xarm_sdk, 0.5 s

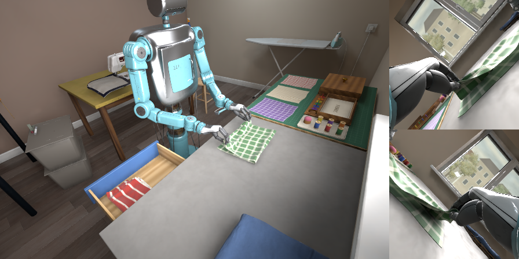R 542 -158 830, 72 0 -69, 69 14 71, 0, tips 15 49 121, 21 58 125, 5 53 124. L 539 101 829, 72 1 -69, -69 14 -71, 0, tips 17 -47 123, 22 -60 126, 5 -56 123. Base. Camera 918 -820 1461, -54 61 -58, 78 62 -7
right.set_servo_cartesian([542.0, -158.4, 829.9, 134.1, 5.6, 95.7])
right.set_gripper_position(0)
right.move_thumb(15.2, 48.6, 120.7)
right.move_index(21.0, 58.4, 124.5)
right.move_middle(5.0, 52.9, 123.6)
left.set_servo_cartesian([539.0, 101.3, 829.1, -134.1, 6.2, -95.4])
left.set_gripper_position(0)
left.move_thumb(17.1, -47.4, 123.1)
left.move_index(21.9, -60.0, 126.2)
left.move_middle(4.7, -55.9, 123.5)
base.move(0.0, 0.0, 0.0)

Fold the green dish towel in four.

right.set_servo_cartesian([526.4, -157.8, 811.9, 134.2, 5.6, 95.8])
right.move_thumb(20.5, 77.1, 102.8)
right.move_index(19.9, 33.5, 112.6)
right.move_middle(5.1, 42.5, 117.9)
left.set_servo_cartesian([518.9, 102.1, 811.7, -134.4, 5.8, -95.4])
left.move_thumb(20.8, -82.3, 100.1)
left.move_index(19.0, -29.5, 111.2)
left.move_middle(5.0, -46.6, 118.8)
base.move(-0.2, 0.0, 0.0)
